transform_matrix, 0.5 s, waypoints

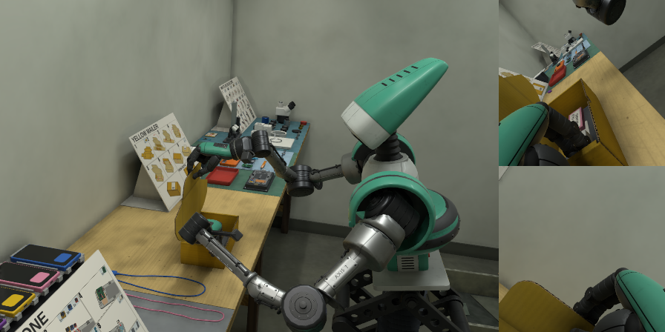R 620 9 1045, 55 6 -83, 83 9 55, 0, tips 15 39 124, 23 53 125, 6 51 125, -10 40 60, -21 40 54. L 520 106 858, 1 -33 -94, -5 94 -33, 4, tips 14 -36 124, 24 -55 126, 4 -55 125, -10 -41 57, -21 -41 52. Base. Camera 204 1251 1540, 18 -92 -33, -97 -22 6
right matrix: -0.108 0.830 0.548 0.620 0.994 0.092 0.057 0.009 -0.003 0.551 -0.835 1.045; gripper: 0.000; thumb: 0.015 0.039 0.124; index: 0.023 0.053 0.125; middle: 0.006 0.051 0.125; ring: -0.010 0.040 0.060; little: -0.021 0.040 0.054
left matrix: -0.999 -0.049 0.013 0.520 -0.051 0.941 -0.334 0.106 0.004 -0.334 -0.942 0.858; gripper: 0.004; thumb: 0.014 -0.036 0.124; index: 0.024 -0.055 0.126; middle: 0.004 -0.055 0.125; ring: -0.010 -0.041 0.057; little: -0.021 -0.041 0.052
base: 0.000 0.000 0.000

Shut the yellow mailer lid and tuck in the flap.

right matrix: -0.146 0.582 0.800 0.594 0.989 0.085 0.118 0.007 0.000 0.809 -0.588 1.036; thumb: 0.020 0.075 0.104; index: 0.020 0.037 0.118; middle: 0.005 0.032 0.113; ring: -0.010 0.042 0.057; little: -0.021 0.041 0.051
left matrix: -0.999 -0.049 0.014 0.520 -0.051 0.941 -0.336 0.105 0.004 -0.336 -0.942 0.858; gripper: 0.000; thumb: 0.020 -0.070 0.105; index: 0.019 -0.034 0.116; middle: 0.005 -0.037 0.115; ring: -0.010 -0.043 0.056; little: -0.021 -0.042 0.051
